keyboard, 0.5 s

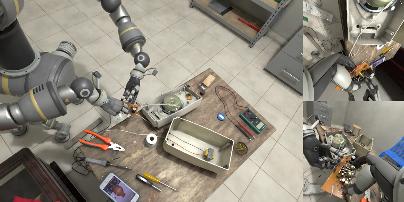R -53 719 398, 9 96 26, 94 0 -33, 59, tips 12 5 105, 21 77 105, 6 75 106, -8 36 48, -18 34 43. L -4 734 440, -28 -14 -95, 6 -99 13, 37, tips 12 -15 104, 19 -64 105, 5 -64 105, -8 -34 54, -18 -32 48. Camera 853, 11 85 52, 99 -12 0

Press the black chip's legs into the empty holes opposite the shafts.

R> x14 L> d5 r9 w42 ring 0 0 1 little 0 0 1
